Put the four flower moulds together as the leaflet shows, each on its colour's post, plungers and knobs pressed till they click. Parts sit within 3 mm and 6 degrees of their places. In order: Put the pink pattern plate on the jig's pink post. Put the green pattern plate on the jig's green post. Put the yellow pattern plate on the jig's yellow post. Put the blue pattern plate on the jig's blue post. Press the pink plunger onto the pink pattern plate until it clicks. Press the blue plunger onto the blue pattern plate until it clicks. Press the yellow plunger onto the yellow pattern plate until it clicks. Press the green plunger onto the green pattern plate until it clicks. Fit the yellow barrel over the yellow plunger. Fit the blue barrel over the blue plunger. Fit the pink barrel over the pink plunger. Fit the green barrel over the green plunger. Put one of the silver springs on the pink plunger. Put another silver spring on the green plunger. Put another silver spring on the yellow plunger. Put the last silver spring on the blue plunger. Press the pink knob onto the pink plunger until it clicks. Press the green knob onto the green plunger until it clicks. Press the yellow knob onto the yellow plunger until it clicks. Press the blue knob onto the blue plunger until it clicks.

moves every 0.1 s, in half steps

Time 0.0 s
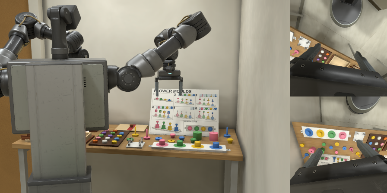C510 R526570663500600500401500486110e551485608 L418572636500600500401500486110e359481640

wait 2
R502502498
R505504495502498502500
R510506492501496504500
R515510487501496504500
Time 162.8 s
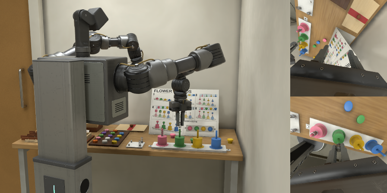C510 R542612670500600500595501532014e572517624 L494570744525597500496501600063e422502711

R500514502
R500510500
R498508500
R498506500
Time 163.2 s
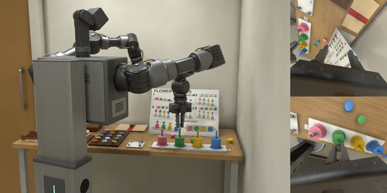C510 R541614670500600500595501532014e572519624 L494570744525597500496501600063e422502711

hold
hold
hold
R500522500
R500542500
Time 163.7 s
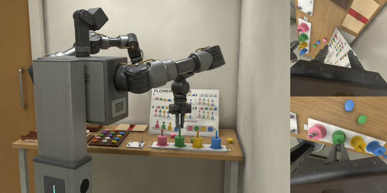C510 R541617670500600500595501532014e572520625 L494570743525597500496501600063e422502711

R500550498
R500538500
R500524500
R500514500
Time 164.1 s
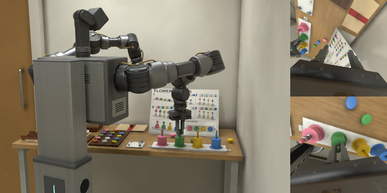C510 R542624670499600500595501532014e572525626 L494570744525597500496501600063e422502711

R500506500
hold
hold
R500500500500500500514
hold
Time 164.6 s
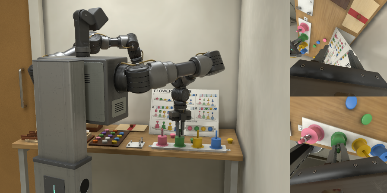C510 R542624670500600500595501532015e572526626 L494570744525597500496501600063e422502711

hold
hold
hold
hold
R500472500500500500503
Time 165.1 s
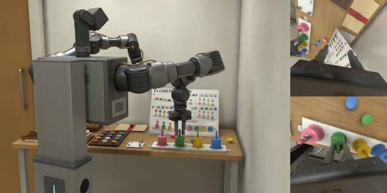C510 R542624670500600500595501532028e572526626 L494570744525597500496501600063e422502711

R498442500500500498500e498458489
R489412502e494438489
R475404501e487434495
R448414503e479440510
